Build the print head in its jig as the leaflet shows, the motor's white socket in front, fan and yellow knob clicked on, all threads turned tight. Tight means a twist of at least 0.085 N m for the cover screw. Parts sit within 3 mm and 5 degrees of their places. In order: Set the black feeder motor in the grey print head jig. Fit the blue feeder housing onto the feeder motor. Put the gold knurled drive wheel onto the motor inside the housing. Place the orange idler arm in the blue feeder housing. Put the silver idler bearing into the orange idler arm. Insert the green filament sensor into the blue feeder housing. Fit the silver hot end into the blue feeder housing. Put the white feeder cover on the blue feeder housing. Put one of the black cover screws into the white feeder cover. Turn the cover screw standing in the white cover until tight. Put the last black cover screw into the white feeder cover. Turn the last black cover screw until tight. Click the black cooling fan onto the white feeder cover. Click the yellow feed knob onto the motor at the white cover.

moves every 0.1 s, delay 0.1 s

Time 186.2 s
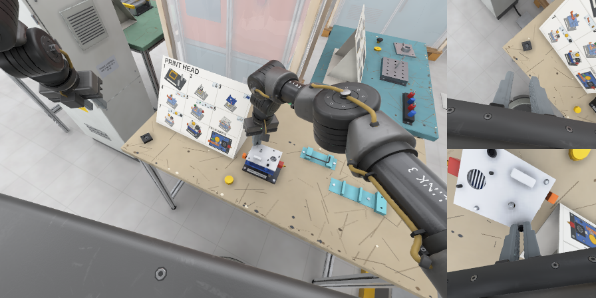C556 R532657362500600500400500498008e555567310 L412599351494592538599500516027e363523299 E514555

R500500500500562500500
R500500499500541500500
hold
hold
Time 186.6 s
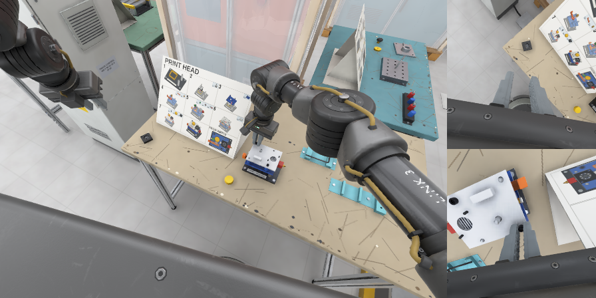C556 R533657363500600500420500560008e553569309 L412599351494592538599500516027e363523299 E514555

R500500500500500500500
hold
hold
hold
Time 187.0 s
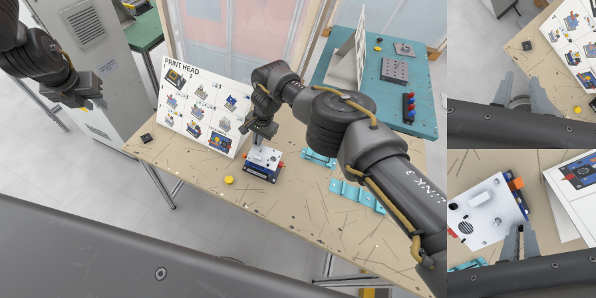C556 R533657362500600500422500562008e553569309 L412599351494592538599500516027e363523299 E514555

R500500500500500500510
R500500500500500500504
hold
hold
hold
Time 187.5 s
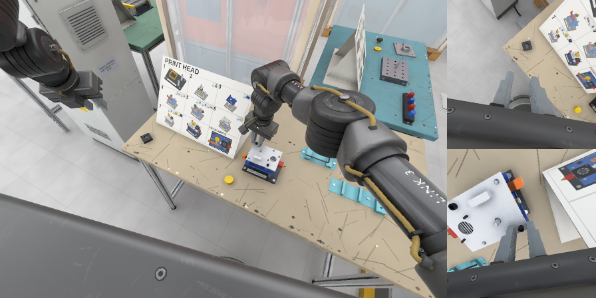C556 R533657362500600500422500562018e553569309 L412599351494592538599500516027e363523299 E514555

hold
hold
hold
R500500500500487500500
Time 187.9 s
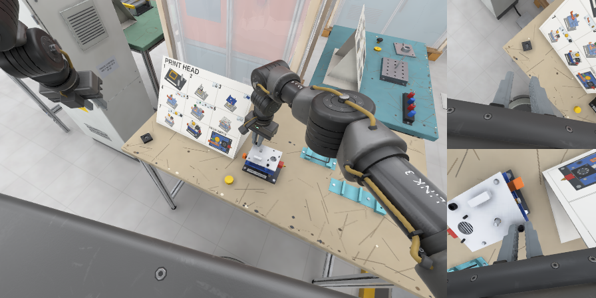C556 R533657362500600500422500562012e553569309 L412599351494592538599500516027e363523299 E514555

R500499500500465500500e508491501
R499499500500445500500
R500499499500437500500
R499500500500436500500
